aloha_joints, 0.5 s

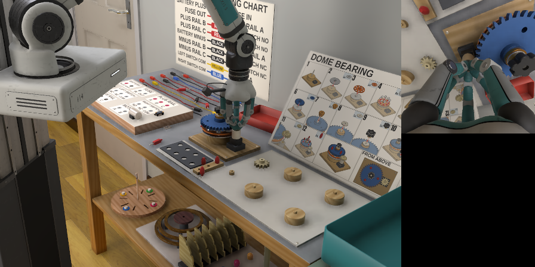R joints -47 48 99 2 32 -24, 430 399 82, -1 2 -100, 36 93 1, 1, tips 0 -8 146, 8 -3 145, 5 7 146, -5 7 145, -7 -3 146. Torso joints 815. Base. Camera 686 -938 682, -24 87 -42, 96 27 0
[-0.812, 0.846, 1.731, 0.040, 0.557, -0.425, 0.00, 0.000, -0.008, 0.146, 0.008, -0.003, 0.145, 0.005, 0.007, 0.146, -0.005, 0.007, 0.145, -0.007, -0.003, 0.146, 0.815, 0.000, 0.000, 0.000]

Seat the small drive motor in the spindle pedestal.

[-0.811, 0.871, 1.724, 0.045, 0.532, -0.431, 0.00, 0.000, 0.001, 0.140, -0.004, 0.002, 0.137, -0.002, -0.004, 0.139, 0.003, -0.003, 0.137, 0.008, -0.002, 0.137, 0.815, 0.000, 0.000, 0.000]
